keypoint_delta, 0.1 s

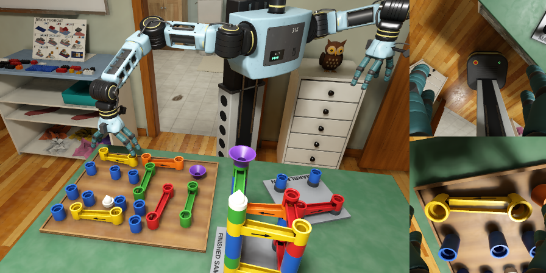R -315 587 810, 0 100 0, 96 0 -29, 112, tips 18 -80 122, 19 80 122, -19 80 122, -19 -80 122. L 560 356 885, 0 100 0, -84 0 -54, 112, tips 19 66 131, 19 -66 131, -19 -66 131, -19 66 131. Base. Camera 661, 0 55 83, 100 -1 0

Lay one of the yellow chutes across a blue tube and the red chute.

R501503501t500500500i500500500m500500499r500500499 L500500500500500500500500500 B500500500
